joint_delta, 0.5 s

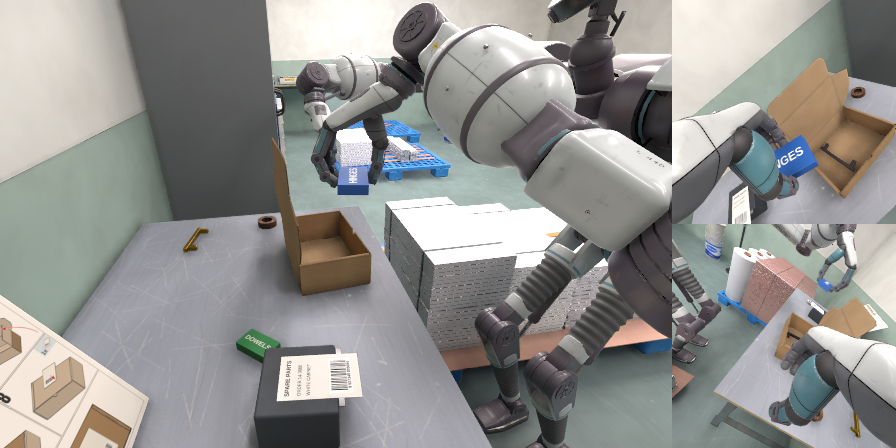R joints 65 92 -32 107 125 -76 -68, 545 -488 179, 0 -1 -100, 17 99 -1, 61, tips 21 17 153, 30 99 154, 6 99 154. L joints 112 31 -63 122 60 -95 58, 644 -38 278, 1 0 -100, -92 39 -1, 50, tips 22 -20 153, 30 -91 154, 6 -91 155. Torso joints 375. Base. Camera 892 564 496, -30 -84 -44, -94 34 -2

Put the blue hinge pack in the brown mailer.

R499499499500499501500499t500500500i500500500m500499500 L483439487511542577380485t501484498i500510498m500506499 T501
